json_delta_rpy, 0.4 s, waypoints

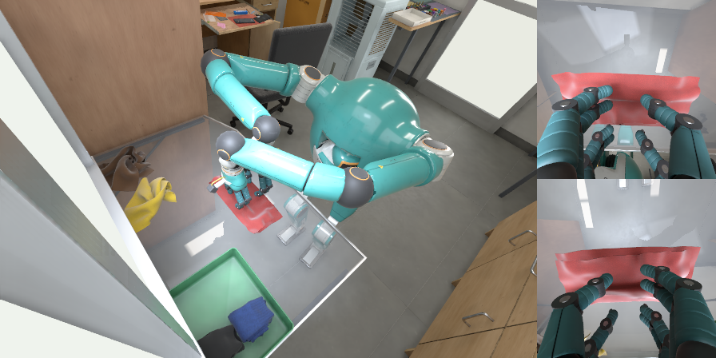R 433 -111 896, 7 -1 -100, 7 100 -1, 38, tips 0 -28 146, 12 27 146, -12 27 147. L 510 -117 896, -8 1 -100, -8 -100 0, 38, tips 0 28 146, 12 -27 147, -12 -27 147. Base. Camera 814 228 1574, -50 -38 -78, -71 69 12

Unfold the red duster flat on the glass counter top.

{"right": {"position": {"x": -0.4, "y": 1.6, "z": -37.9}, "rotation": {"roll": 0.0, "pitch": 0.0, "yaw": 1.6}, "thumb": {"thumb_x": 0.0, "thumb_y": -0.1, "thumb_z": 0.0}, "index": {"index_x": 0.0, "index_y": 0.1, "index_z": -0.1}, "middle": {"middle_x": 0.0, "middle_y": 0.1, "middle_z": -0.1}}, "left": {"position": {"x": 0.0, "y": 1.4, "z": -37.2}, "rotation": {"roll": 0.0, "pitch": -0.1, "yaw": 1.3}, "grip": 0.31, "thumb": {"thumb_x": 0.0, "thumb_y": 0.3, "thumb_z": 0.1}, "index": {"index_x": 0.0, "index_y": 0.0, "index_z": 0.1}, "middle": {"middle_x": 0.0, "middle_y": 0.1, "middle_z": 0.1}}, "base": {"forward": 0.0, "left": 0.1, "turn_left": 0.0}}
